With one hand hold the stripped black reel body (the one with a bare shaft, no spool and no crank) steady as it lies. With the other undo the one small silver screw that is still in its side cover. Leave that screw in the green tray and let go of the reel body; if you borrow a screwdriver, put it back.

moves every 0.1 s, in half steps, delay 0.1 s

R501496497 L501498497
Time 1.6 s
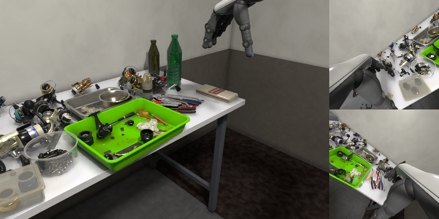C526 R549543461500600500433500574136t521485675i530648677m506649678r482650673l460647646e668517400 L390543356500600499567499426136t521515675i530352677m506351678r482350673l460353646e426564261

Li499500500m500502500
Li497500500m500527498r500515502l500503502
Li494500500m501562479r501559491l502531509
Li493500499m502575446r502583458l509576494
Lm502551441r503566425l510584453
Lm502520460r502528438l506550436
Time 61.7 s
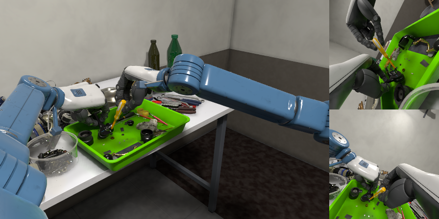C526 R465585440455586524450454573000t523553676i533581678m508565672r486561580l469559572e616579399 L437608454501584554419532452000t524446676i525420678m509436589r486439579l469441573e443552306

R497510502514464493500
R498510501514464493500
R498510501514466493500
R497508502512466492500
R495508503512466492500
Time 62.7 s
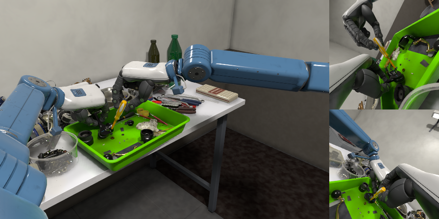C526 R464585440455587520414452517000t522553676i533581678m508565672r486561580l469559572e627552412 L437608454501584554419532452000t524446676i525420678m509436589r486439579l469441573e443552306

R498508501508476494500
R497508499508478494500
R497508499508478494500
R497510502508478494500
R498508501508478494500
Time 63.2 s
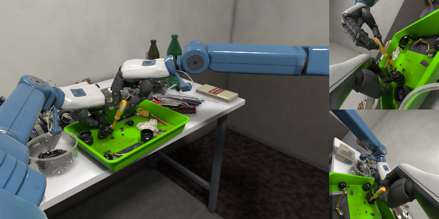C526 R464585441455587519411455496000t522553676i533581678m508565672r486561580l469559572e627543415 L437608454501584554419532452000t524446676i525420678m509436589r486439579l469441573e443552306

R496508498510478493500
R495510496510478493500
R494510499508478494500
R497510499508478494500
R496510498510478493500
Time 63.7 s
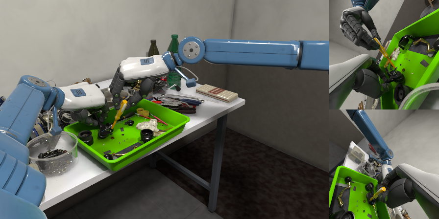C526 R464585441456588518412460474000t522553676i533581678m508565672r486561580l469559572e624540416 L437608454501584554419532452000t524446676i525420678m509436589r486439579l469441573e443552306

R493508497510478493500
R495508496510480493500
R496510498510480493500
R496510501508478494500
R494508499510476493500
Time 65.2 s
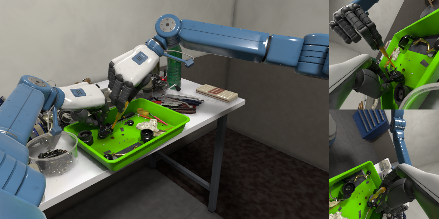C526 R464585440457589517455496411000t522553676i533581678m508565672r486561580l469559572e600540418 L437608454501584554419532452000t524447676i525420677m509436589r486439579l469441573e443553306

R496508498513470491500
R499508498510478493500
R496510498
hold
hold
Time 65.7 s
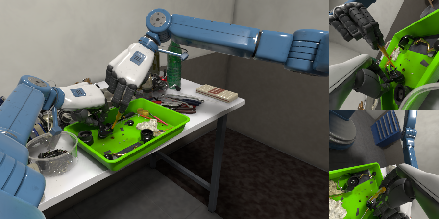C526 R464585439458589517469504405000t522553676i533581678m508565672r486561580l469559572e595538418 L437608454501584554419532452000t524447676i525420678m509436589r486439579l469441573e443553306

hold
hold
hold
hold
hold
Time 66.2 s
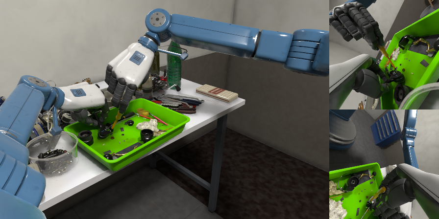C526 R464585439458589517469504405000t522553676i533581678m508565672r486561580l469559572e595538418 L437608454501584554419532452000t524447676i525420678m509436589r486439579l469441573e443553306

hold
R496508498503496498500
R496508498507488496500t504519494
R492508498510478490500
R491506497514472488500
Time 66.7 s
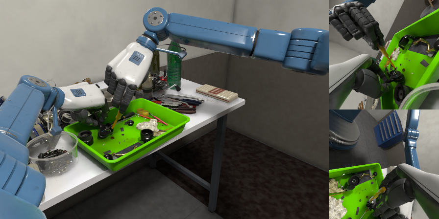C526 R464585439459589518475508404000t521553676i533581678m508565672r486561580l469559572e593537418 L437608454501584554419532452000t524447676i525420678m509436589r486439579l469441573e443553306

R491508494517468489500
R496508498517466489500
R496508498517466489500
R493508497517468489500
R496510493519468489500
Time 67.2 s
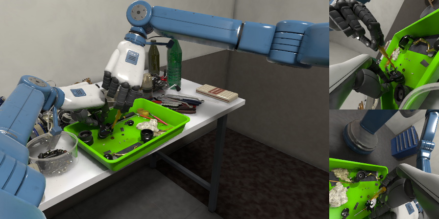C526 R463584439462590519508524403000t521553676i533581678m508566672r486561580l469559572e580532418 L437608454501584554419532452000t524447676i525420677m509436589r486439579l469441573e443553306

R498510494519468489500
R499510496518466490500
R499510496518466490500
R498510497518468490500
R497510495519468489500
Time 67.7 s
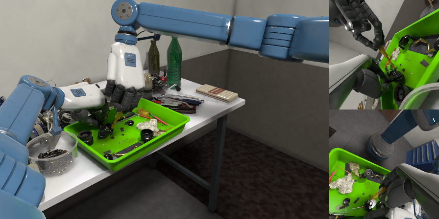C526 R463585438462590522536537414000t521553676i533581678m508566672r486561580l469559572e575528417 L437608454501584554419532452000t524447676i525420677m509436589r486439579l469441573e443553306

R495508496518468488500
R498508497517468489500
R498508497518468490500
R499510496519466489500
R497508495518466488500
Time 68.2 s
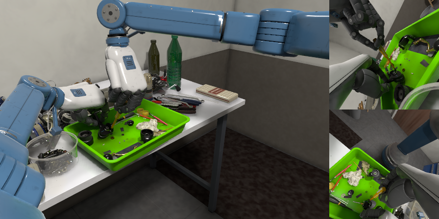C526 R463585438463589526562545436000t521553676i533581678m508566672r486561580l469559572e570525416 L437608454501584554419532452000t524447676i525420677m509436589r486439579l469441573e443553306

R498508497517468489500
R498508497518468490500
R499510496518468490500
R499510496518468490500
R496508498517468489500
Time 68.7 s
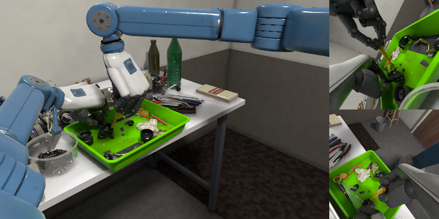C526 R464585437462588529583546469000t521553676i533581678m508566672r486561580l469559572e568521416 L437608454501584554419532452000t524447676i525420677m509436589r486439579l469441573e443553306

R497508499513474491500
hold
R499508498
R498508497502500499500
hold
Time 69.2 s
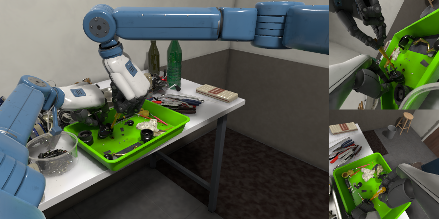C526 R464585437462587530588544482000t521553676i533581678m508566672r486561580l469559572e567520416 L437608454501584554419532452000t524447676i525420677m509436589r486439579l469441573e443553306

hold
hold
hold
R501500497e492494498
R502494496e497486499
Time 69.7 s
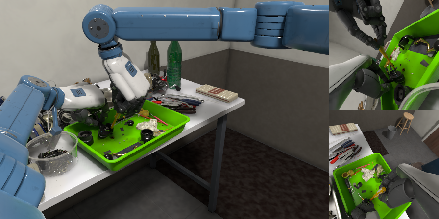C526 R464585437462587531588544482000t521553676i533581678m508566672r486561580l469559572e567519416 L437608454501584554419532452000t524447676i525420677m509436589r486439579l469441573e443553306

R505488497e500482500
R508486497497502502500e501482502
R509490499487518509500e509498503
R507498500475540517500e515516504
R502498503464564522500
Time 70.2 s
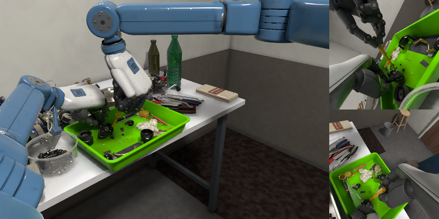C526 R466584437461587529581548465000t521553676i533581678m508566672r486561580l469559572e571516417 L437608454501584554419532452000t524447676i525420677m509436589r486439579l469441573e443553306

R497496507454582524500
R497494507450590527500
R499496506450592527500e548548506
R497494507449592525500
R497492509449592525500
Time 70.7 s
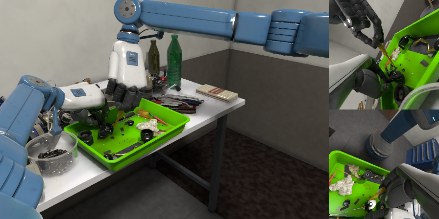C526 R464583438463590522514529405000t521553676i533581678m508566672r486561580l469559572e582527419 L437608454501584554419532452000t524447676i525420677m509436589r486439579l469441573e443553306

R498494508451592524500e582554503
R502496511452590525500
R501494509455586523500e600546495 L503508493
R502496503460582523500t505521493i496479492m500498500
R503496501464574522500
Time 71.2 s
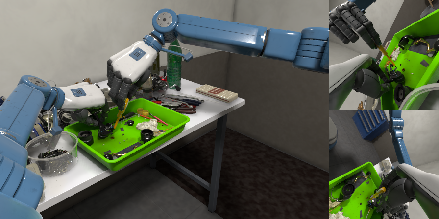C526 R464582440462591516441490420000t521553676i533581678m508565672r486561580l469559572e601537419 L437608454501584554419532452000t524447676i525420677m509436589r486439579l469441573e442553306

R504498499470566520500
R506498501474558518500
R503498498475554517500 L501508494
R505498497480548516500
R505500494483540514500 L501510494
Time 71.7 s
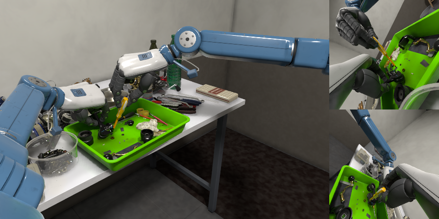C526 R465582441458590515411464471000t521552677i533580678m508565673r486561580l469559572e620540417 L437608454501584554419532452000t524447676i525420677m509436589r486439579l469441573e443553306

R503500493485536510500e522520490
R500500493485536510500e512544485
R500500493485538510500e509568477
R504500495483538511500
R503500498483540511500
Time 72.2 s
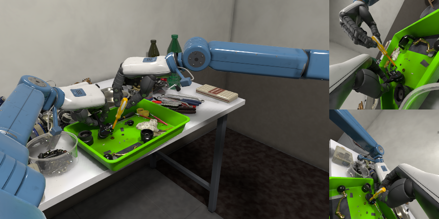C526 R465583440455588516413453513000t521552677i533580678m508565673r486561580l469559572e628551412 L437608454502584554419532452000t524446676i525420677m509436589r486439579l469441573e443553306

R501500497481546511500
R500502493479552512500
R500502493477560513500
R501500494471572515500
R503502493466582518500
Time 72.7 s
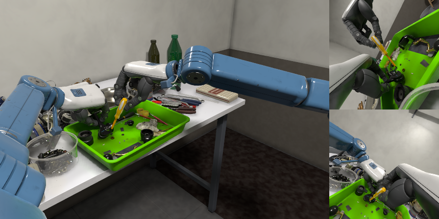C526 R466583439453586518434452557000t521552677i533580678m508565673r486561580l469559572e625568404 L437608454502584554419532452000t524446676i525420677m509436589r486439579l469441573e443553306

R502502492465588519500
R503504491463590520500e372592430
R500504490463590520500e360570433
R502508489463586520500e354550435
R498504489465578516500e362530444
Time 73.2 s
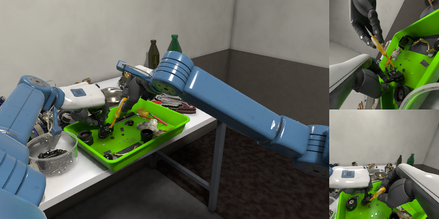C526 R467584438450583526515479597000t521552677i533580678m508565673r486561580l469559572e591597383 L437608454502584554419532452000t524446676i525420677m509436589r486439579l469441573e443552306

R499502491470566513500e376512453
R497500492477552509500e403502464
R498504494483538507500e427498475 L504510495
R498500497491522501500
hold
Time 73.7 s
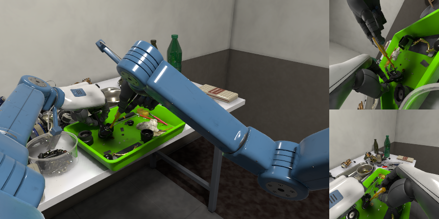C526 R467585437452583529553501584000t521552677i533580678m508565673r486561580l469559572e572599375 L437608454501584554419532452000t524447676i525420677m509436589r486439579l469441573e443553306

hold
L501508494
hold
R499498498 L501510494
hold
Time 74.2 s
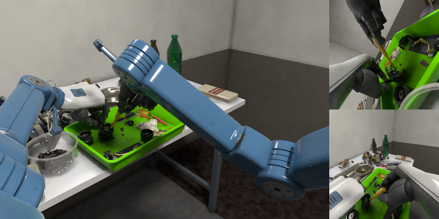C526 R467585437454584530555500584000t521552677i533580678m508565673r486561580l469559572e570599374 L437608454502584554419532452000t524446676i525420677m509436589r486439579l469441573e443553306

hold
hold
hold
hold
hold
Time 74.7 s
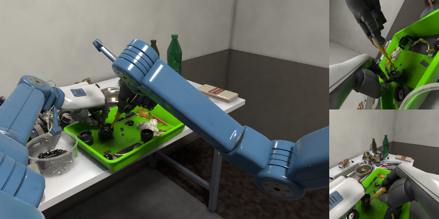C526 R466585437454584530555500584000t521552677i533580678m508565673r486561580l469559572e569599374 L437608454502584554419532452000t524446676i525420677m509436589r486439579l469441573e443553306

hold
R503500501
R505500504
R505500504
hold
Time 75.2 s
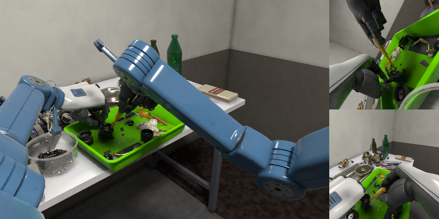C526 R467586438454584530555500584000t521552677i533580678m508565673r486561580l469559572e570599375 L437608454502584554419532452000t524446676i525420677m509436589r486439579l469441573e443553306

R502498499501500502500
hold
hold
hold
hold
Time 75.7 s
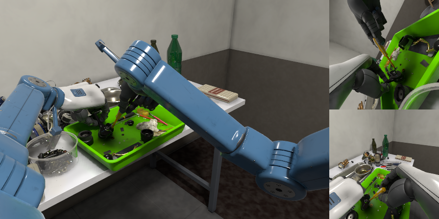C526 R467586438453583530555500584000t521552677i533580678m508565673r486561580l469559572e571599374 L437608454502584554419532452000t524446676i525420677m509436589r486439579l469441573e443553306

R499502498
R497506502
R494510502
R494510502
R493514500
